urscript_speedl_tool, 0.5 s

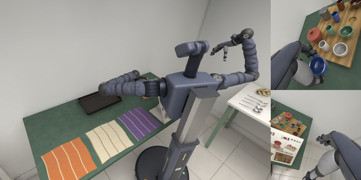R 659 438 1075, -11 99 -9, -47 3 88, 96, tips 15 -12 123, 21 106 124, 4 106 125, -13 107 122, -28 104 102. L 90 833 1176, 0 100 1, -31 0 -95, 43, tips 15 -16 124, 24 -75 125, 6 -75 125, -10 -42 56, -22 -42 51. Base. Camera 1760, 4 59 80, 100 -7 0

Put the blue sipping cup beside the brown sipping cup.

speedl(in_tool([0.000, 0.000, 0.000, 0.00, 0.00, 0.00]), a=5) # right
rq_move(0) # right
set_thumb([0.000, 0.000, 0.000]) # right
set_index([0.000, 0.000, 0.000]) # right
set_middle([0.000, 0.000, 0.000]) # right
set_ring([0.000, 0.000, 0.000]) # right
set_little([0.000, 0.000, 0.000]) # right
speedl(in_tool([0.165, -0.135, -0.021, 0.00, 0.00, 0.11]), a=5) # left
rq_move(178) # left
set_thumb([0.000, 0.000, 0.000]) # left
set_index([0.000, 0.000, 0.000]) # left
set_middle([0.000, 0.000, 0.000]) # left
set_ring([0.000, 0.000, 0.000]) # left
set_little([0.000, 0.000, 0.000]) # left
set_base([0.000, 0.000, 0.000])
